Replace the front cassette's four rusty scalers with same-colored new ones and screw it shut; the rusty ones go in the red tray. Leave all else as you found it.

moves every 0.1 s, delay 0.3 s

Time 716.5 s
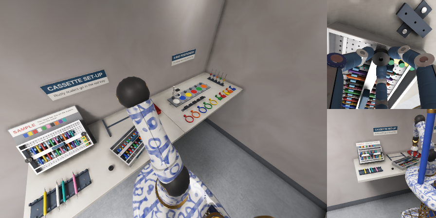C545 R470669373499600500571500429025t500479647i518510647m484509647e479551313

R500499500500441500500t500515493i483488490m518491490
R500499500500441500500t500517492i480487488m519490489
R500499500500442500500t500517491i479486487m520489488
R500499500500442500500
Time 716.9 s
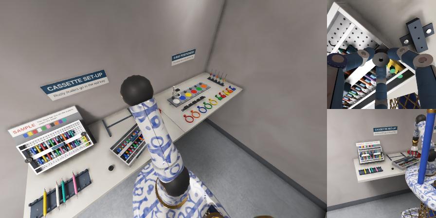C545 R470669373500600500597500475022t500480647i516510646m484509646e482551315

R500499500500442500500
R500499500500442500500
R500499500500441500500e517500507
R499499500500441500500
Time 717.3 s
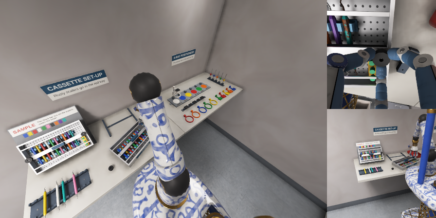C545 R470669373500600500583500556021t500481646i516510646m484509646e488550317

R499499499500442500500
R499500499500442500500i480485487m521489487
R499500499500442500500
R499499499500442500500
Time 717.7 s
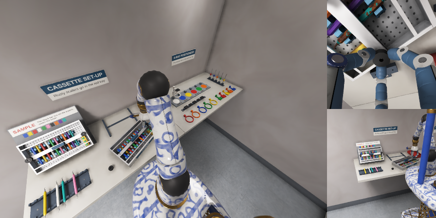C545 R470669373500600500513500599021t500481646i516510646m484509646e495550320

R499499499500442499500
R499500498500441499500
R499500498500441500500e518503507
R500500498500442500500
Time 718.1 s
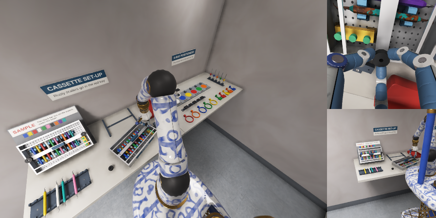C545 R470669373499600500435500576021t500481646i515510646m484509646e500550322

R500500498500442500500t500517492i482485487m522491487
R500500498500442500500
R500500498500442500500
R501500498500442500500
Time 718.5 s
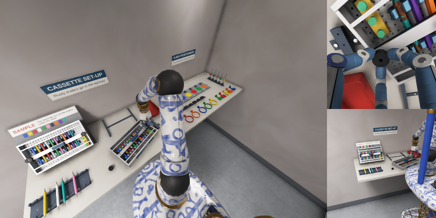C545 R469669373500600500400500501021t500481646i515509646m484508646e507552325

R501500498500442500500
R501500498500441500500
R501500498500445499500i479488488m519490489
R501500498500465500500e513507506
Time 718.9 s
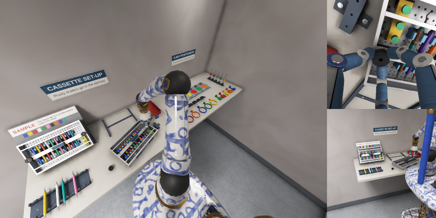C545 R470669373500600500433500426021t500480646i517508646m485509645e514554328

R500500498500487500500
hold
hold
R501497498
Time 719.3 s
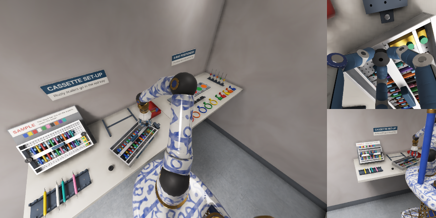C545 R470668373500600501499501400021t500480646i517508646m486509645e520557331

R501493498i478488486m518489489
R500491498
R500492499
R500495500
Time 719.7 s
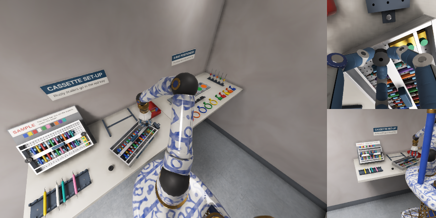C545 R470668373500600501501501400021t500480646i517508647m486509645e520557331

R500498500
hold
hold
R502496501500510500500
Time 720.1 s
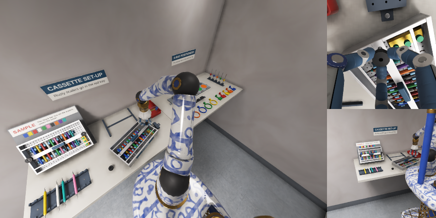C545 R470665372500600501500501400021t500480646i517508646m485509645e521556329

R505493504500520500500
R511494508499531500500
R518498513499539500500
R525500518500547500500
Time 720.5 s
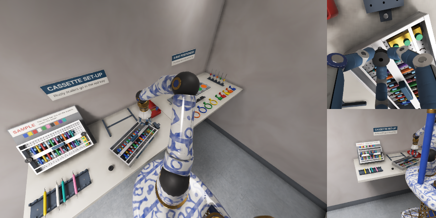C545 R470664373500600501491501400021t500480646i516508646m485509645e521555329

R528500520500552500500
R529499521500555500500
R529499521500556500500
R528500520500555500500
